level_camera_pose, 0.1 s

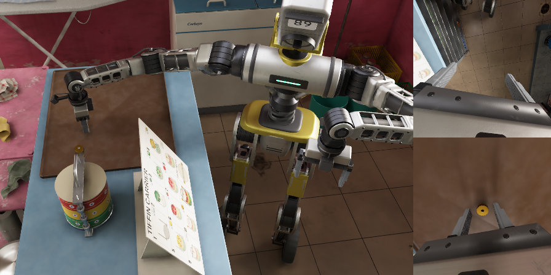R -433 1164 1156, 0 100 0, -31 0 95, 49. L 338 924 732, 0 100 0, 97 0 -26, 110. Base. Camera 1189, 2 73 69, 100 -3 0
R392791539500600500469500595049 L584731433500600500597500474110 B500500500

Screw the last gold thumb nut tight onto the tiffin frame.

R392792539500600500469500595049
